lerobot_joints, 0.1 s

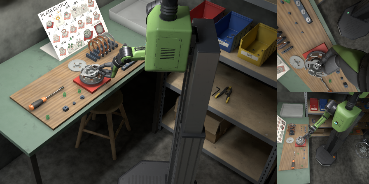R joints -30 22 123 -60 -150, 363 -308 967, 92 -24 -29, -29 4 -96, 0, tips 17 39 124, 24 52 126, 8 52 125, -11 43 55. Torso joints 892. Base. Camera 166 1281 2317, -1 -73 -69, -100 -2 4
{"j1.pos": -30.2, "j2.pos": 22.3, "j3.pos": 122.8, "j4.pos": -59.6, "j5.pos": -149.6, "grip.pos": 0, "thumb_x.pos": 16.6, "thumb_y.pos": 38.5, "thumb_z.pos": 124.4, "index_x.pos": 24.0, "index_y.pos": 52.4, "index_z.pos": 126.1, "middle_x.pos": 8.4, "middle_y.pos": 51.6, "middle_z.pos": 125.1, "ring_x.pos": -10.8, "ring_y.pos": 43.4, "ring_z.pos": 55.5, "t1.pos": 892.2, "forward.pos": 0.0, "left.pos": 0.0, "turn_left.pos": 0.0}

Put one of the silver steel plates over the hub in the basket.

{"j1.pos": -30.2, "j2.pos": 22.2, "j3.pos": 122.8, "j4.pos": -59.6, "j5.pos": -149.7, "grip.pos": 4, "thumb_x.pos": 16.6, "thumb_y.pos": 35.5, "thumb_z.pos": 124.4, "index_x.pos": 24.0, "index_y.pos": 55.4, "index_z.pos": 126.1, "middle_x.pos": 9.4, "middle_y.pos": 55.6, "middle_z.pos": 125.1, "ring_x.pos": -10.8, "ring_y.pos": 43.5, "ring_z.pos": 55.4, "t1.pos": 892.2, "forward.pos": 0.0, "left.pos": 0.0, "turn_left.pos": 0.0}
